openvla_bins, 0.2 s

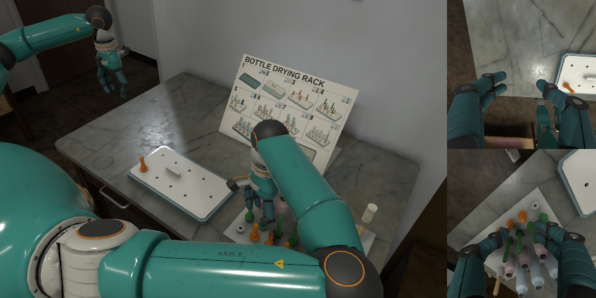R 85 153 763, -2 75 66, -32 -63 71, 41, tips 0 -29 146, 12 28 147, -12 28 147. L -357 -193 1045, -2 75 66, 81 40 -43, 49, tips 0 33 145, 12 -33 146, -12 -33 147. Base. Camera 1508, 1 -75 -66

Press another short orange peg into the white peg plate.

129 129 128 128 128 128 83 128 128 128 128 128 128 128 128 128 128 128 128 128 128 128 100 128 128 128 128 128 128 128 128 128 128 128 128
